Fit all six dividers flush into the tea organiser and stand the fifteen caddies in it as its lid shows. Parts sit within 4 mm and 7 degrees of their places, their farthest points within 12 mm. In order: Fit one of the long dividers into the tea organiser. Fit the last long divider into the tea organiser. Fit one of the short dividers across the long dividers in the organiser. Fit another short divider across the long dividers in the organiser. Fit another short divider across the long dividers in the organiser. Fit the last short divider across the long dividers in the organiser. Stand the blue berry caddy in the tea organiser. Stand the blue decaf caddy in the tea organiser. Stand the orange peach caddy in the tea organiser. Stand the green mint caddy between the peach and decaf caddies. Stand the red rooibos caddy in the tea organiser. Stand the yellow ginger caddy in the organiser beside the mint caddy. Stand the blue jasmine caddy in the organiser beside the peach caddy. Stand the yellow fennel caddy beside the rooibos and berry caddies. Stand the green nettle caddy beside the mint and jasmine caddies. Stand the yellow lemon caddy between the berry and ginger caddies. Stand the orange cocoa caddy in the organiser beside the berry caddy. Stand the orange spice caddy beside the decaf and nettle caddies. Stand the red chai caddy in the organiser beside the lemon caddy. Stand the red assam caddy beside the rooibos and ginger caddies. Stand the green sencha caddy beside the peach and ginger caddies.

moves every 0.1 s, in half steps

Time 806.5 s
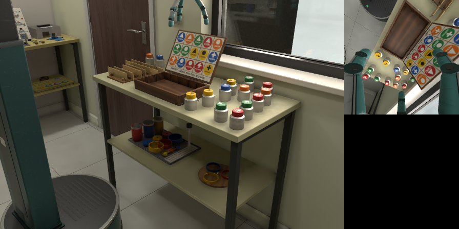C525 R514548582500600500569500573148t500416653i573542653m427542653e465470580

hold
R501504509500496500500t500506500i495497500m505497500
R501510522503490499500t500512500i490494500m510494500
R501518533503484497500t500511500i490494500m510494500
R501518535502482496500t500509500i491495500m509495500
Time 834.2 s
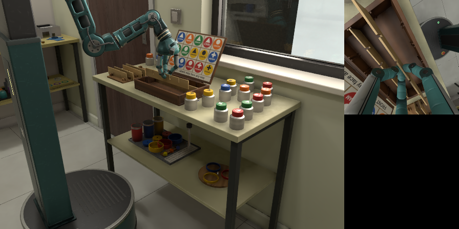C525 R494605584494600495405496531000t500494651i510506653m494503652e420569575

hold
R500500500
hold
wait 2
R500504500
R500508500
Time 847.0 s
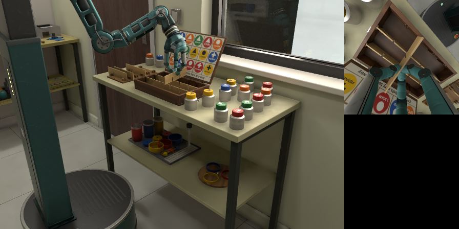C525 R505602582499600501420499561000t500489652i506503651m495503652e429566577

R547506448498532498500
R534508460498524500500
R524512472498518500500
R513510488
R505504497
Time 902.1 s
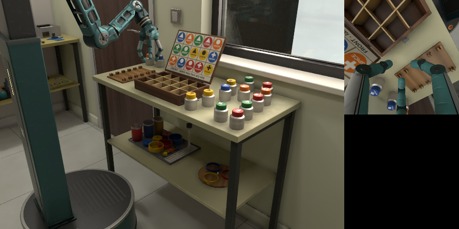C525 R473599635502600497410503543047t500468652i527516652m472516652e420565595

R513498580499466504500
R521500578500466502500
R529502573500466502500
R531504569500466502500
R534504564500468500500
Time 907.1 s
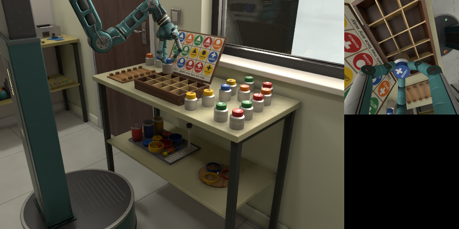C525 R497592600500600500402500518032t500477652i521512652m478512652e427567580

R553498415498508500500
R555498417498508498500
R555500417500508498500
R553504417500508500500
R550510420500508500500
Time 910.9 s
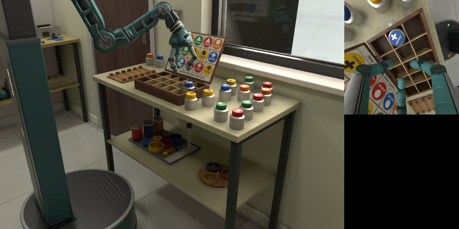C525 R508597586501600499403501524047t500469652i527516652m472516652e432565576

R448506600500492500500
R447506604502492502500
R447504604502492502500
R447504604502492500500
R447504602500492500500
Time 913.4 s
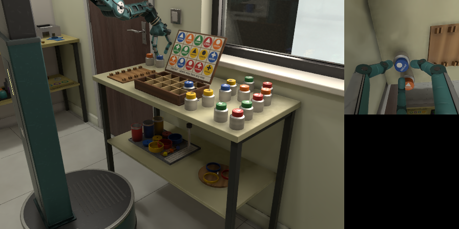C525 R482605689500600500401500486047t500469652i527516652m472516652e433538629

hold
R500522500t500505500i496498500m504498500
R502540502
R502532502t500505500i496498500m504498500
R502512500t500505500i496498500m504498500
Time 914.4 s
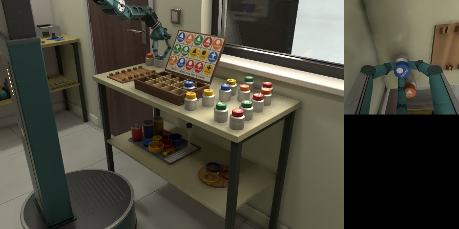C525 R482610689500600500401500486033t500477652i522513652m478512652e434536630

R501450486t500509496i488493494
R499442465500502500500
R495450442500504502500t500509497i487493495m512493495
R495468422500504502500t500510496i487492494m513493494
R497484410500504500500
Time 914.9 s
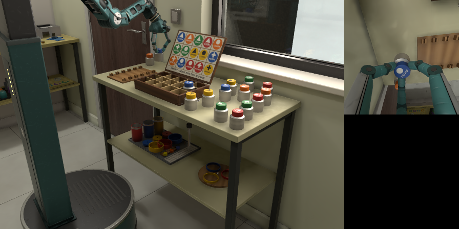C525 R482598675500600500401500488032t500477652i522513652m479512652e431549619

R497492402498504500500
R496494397500506500500
R496494393500506500500
R496494393498506500500
R496494393498506502500
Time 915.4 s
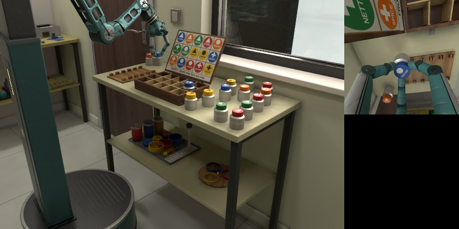C525 R481597647501600500400501494032t500477652i522513652m479512652e425562599

R496494393500504502500
R496494393500504500500
R494494395498506500500
R494494393498506500500
R496494395500506500500
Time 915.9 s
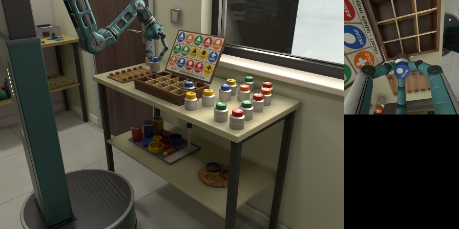C525 R479595618500600501400500498032t500477652i522513652m479512652e417569583

R496496393500506500500
R496496395498504502500
R496496404498504502500
R496498416498504500500
R497504434498504500500
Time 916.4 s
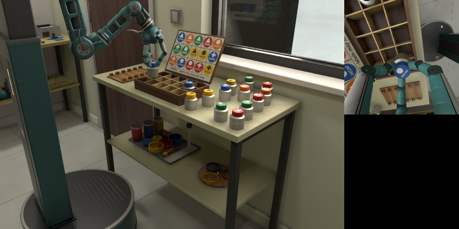C525 R478595593500600500400500502032t500477652i522513652m479512652e409571572

R497510455
R500508478
hold
hold
hold
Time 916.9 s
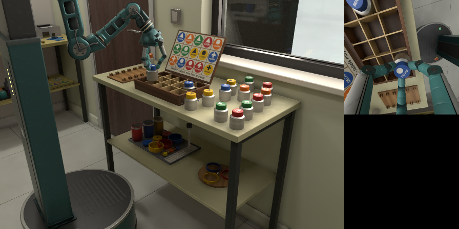C525 R478596589500600500400500503032t500477652i522513652m479512652e406571571

hold
R500510500
R502520502498500498500
R502526502
R500526500
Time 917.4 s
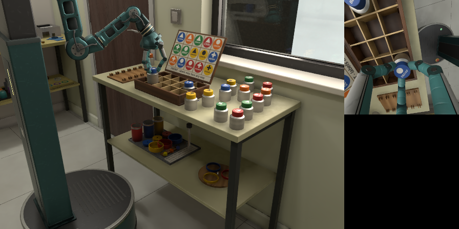C525 R479600589501600499400501503032t500477652i522513652m479512652e405571570

R500532500
R500538500
R500534500
R498526500
hold
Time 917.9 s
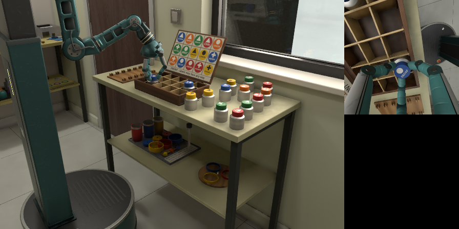C525 R478609589501600499400501503032t500477652i522513652m479512652e401571569

R500504500
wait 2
R500500500t500508497i490494495m509495496
R500502500t500503499i496498499m503498499
Rt500499500i501500500m499500500
Rt500499500i501501500
Rt500498500i502501500m499501500
R500496502t500498500i502501500m498501500
R499472504t500494500i504502500m495503500
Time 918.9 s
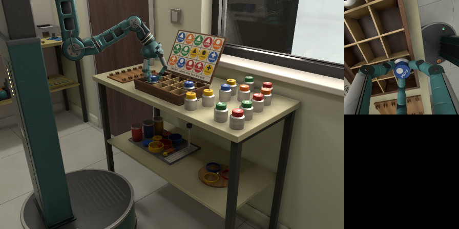C525 R478609589501600499400501503037t500474652i524514652m477513652e401571569

R500448510t500494500m496502500
R496442530500496500500
R494450552500492500500
R494472574500490500500
R493492588500488502500
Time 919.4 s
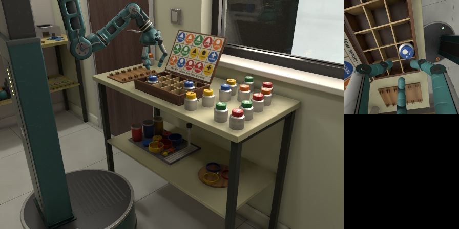C525 R478597597502600499400502499046t500468652i527516652m473516652e408571573

R491504598500486502500
R490506604502486500500
R489506608502486500500
R489506608502486500500
R489506606502486500500
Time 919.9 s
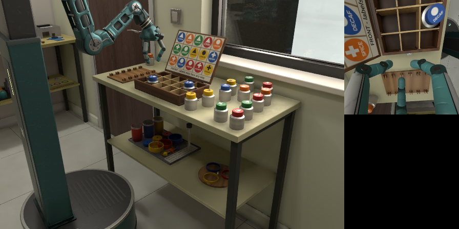C525 R475598627501600499401501486046t500468652i527516652m473516652e415569583

R489506606502486500500
R489506608502486500500
R489506608502484500500
R489506606502484500500
R489506606502486500500
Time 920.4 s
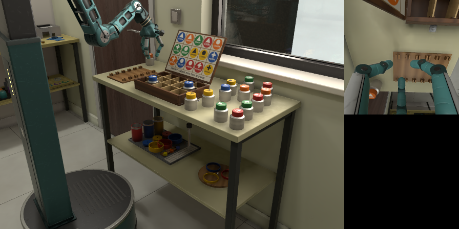C525 R472600656500600499404500472046t500468652i527516652m473516652e421564599

R489506608502486500500
R489506606502486500500
R491506606502486500500
R492506604502486500500
R491506596500486500500
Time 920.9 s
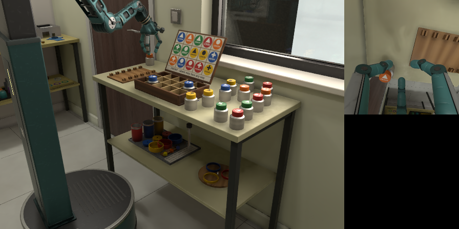C525 R469602684500600499408500460046t500468652i527516652m473516652e425552618

R491508586500488498500
R494512564502490498500
R495514544502494500500
R498510522
hold
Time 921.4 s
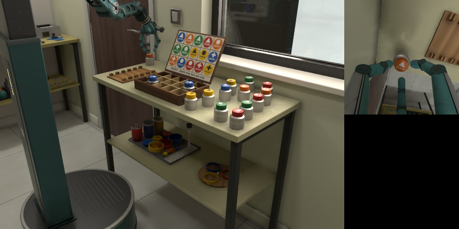C525 R467605699500600499412499453046t500468652i527516652m473516652e427539631

hold
hold
hold
R500522498t500502500i498499500m501499500
R500540498t500505500i496498500m503498500
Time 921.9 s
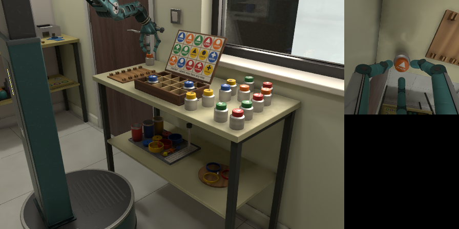C525 R467606700500600500412500453046t500469652i527516652m473515652e427539631

R500534498
R502514500t500504500i496498500m503498500
Rt500504500i496498500m503498500
Rt500504500i496498500m503498500
Rt500505500i496498500m499500500
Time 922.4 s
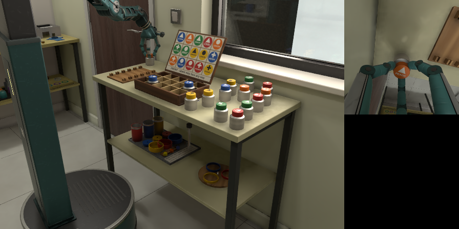C525 R468611699500600500412500453035t500475653i522513653m477513652e427538632

R500496498t500502499i497498499m503498499
R500476490t500506497i492495496m509495496
R502454478500502500500t500507496i490495495m511494495
R505452456500506500500t500507497m510494496
R505462432500510500500i491495496
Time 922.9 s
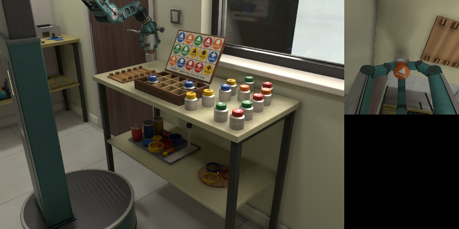C525 R468603693500600500410500456032t500477652i521512652m478513652e426545626

R505476413500512500500t500508497i490494495m511493495
R508484406500512500500t500509497i488494495m513493495
R509490400500512500500i487493494m513492494
R510490396500514500500
R509488394498516502500t500509496i488493494
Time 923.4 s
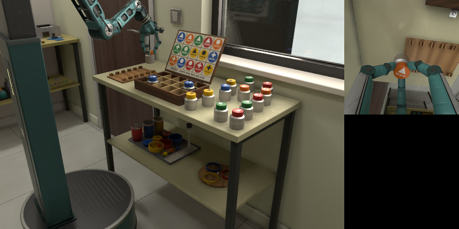C525 R470599666500600501406501467032t500477652i521512652m478513652e422559607

R511488394498514502500
R514488397500514500500
R520488398500516500500
R534488401498516500500
R547488405498518500500
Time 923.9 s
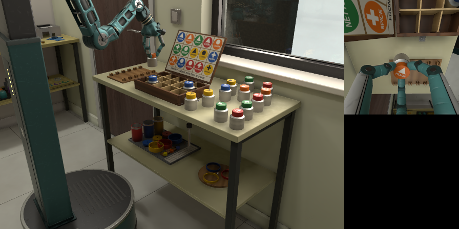C525 R475596642500600501402500479032t500477652i520512652m478513652e420566591

R556486411498518500500
R561486416498518500500
R563486417498518500500
R561488418500516500500
R555492425500516500500
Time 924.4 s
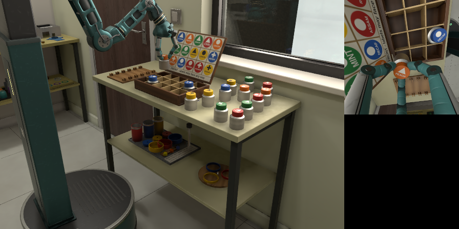C525 R492593617500600501400500497032t500477652i520512652m478513652e425566585

R549500436498514500500
R536512454498510500500i487494494
R520522473i487494494
R508518489500502498500i487494494
Ri487494494
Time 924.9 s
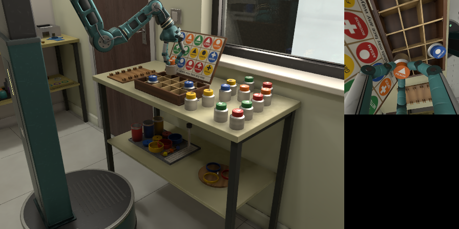C525 R499596608500600500400500503032t500477652i520512652m478513652e428566582

Ri487494494
Ri487494494
Ri487495494
Ri487495494
Ri487495494
Ri487495494
R500500500i487495494
R500510498500500502500i487495494
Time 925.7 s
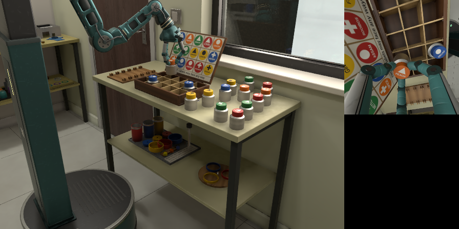C525 R499596608500600500400500503032t500477652i520512652m478513652e427566582

R502520498499500504500i487495494
R502524498i487495494
R502526498i487495495
R498532500i487495495
R498538500i487495495
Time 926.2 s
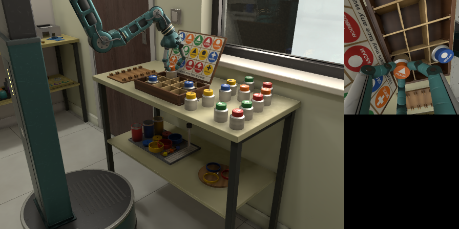C525 R499604608498600500400498503032t500477652i521512652m478513652e426567581

R500534500i487495494
R500524500i487495494
R500512500i487495494
Ri487495495
Ri487495495
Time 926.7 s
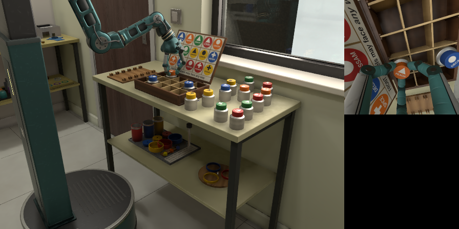C525 R499609608499600500400499503032t500477652i521512652m478513652e425567581

Ri487495495
R500500500t500507498i490497496m510494496
Rt500502499i496499499m504498499
R500502500t500499500i501500500m499500500
Rt500499500m499501500
Rt500498500i501501500m498501500
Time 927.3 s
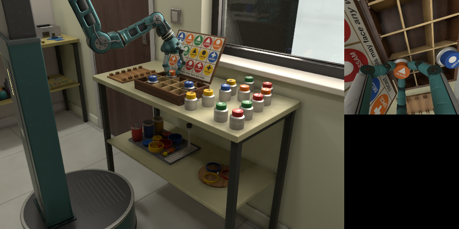C525 R499609608499600500400499503036t500475652i522513652m476514652e425567580

Rt500498500i502501500m498501500
R498496502t500495500i505503500m496502500
R493472507t500495500
R485450515t500496500m498501500
R468448530
R450462547500498500500
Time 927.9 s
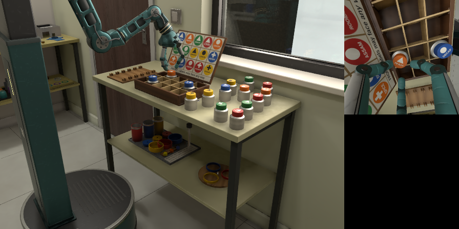C525 R497602610499600500400499503046t500469652i527515652m472516652e425567582

R435480561500496500500
R425490571500496500500
R420496574500496500500
R425496569
R442498556500498500500
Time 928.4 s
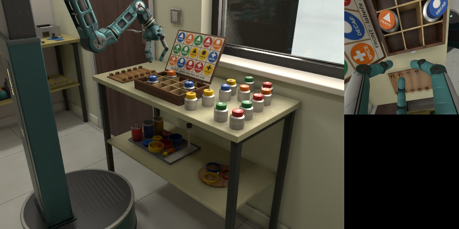C525 R478598627500600500400500500046t500469652i527516652m472516652e417568586

R460498539500498500500
R480500520
hold
R500500500
hold
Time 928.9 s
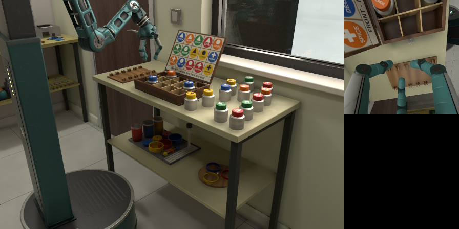C525 R471598634500600500400500499046t500469652i527516652m472516652e416568588

hold
B500500496
B500500490
B500500482
B500500474
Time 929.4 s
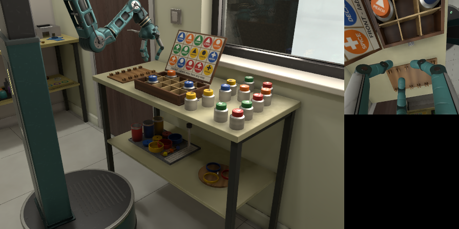C525 R474598631500600500400500503046t500469652i527516652m472516652e417568587

R502500498 B500500466
B500500460
R500500498 B500500454
B500500448
B500500441
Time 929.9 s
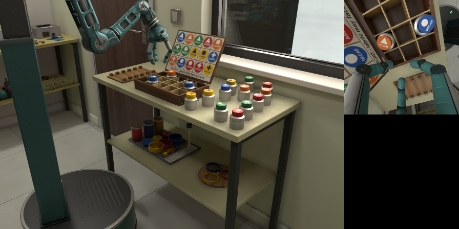C525 R485598615500600500402500519046t500469652i527516652m472516652e421568581

B500500436
B500500431
B500500427
R502500498 B500500423
B500500420
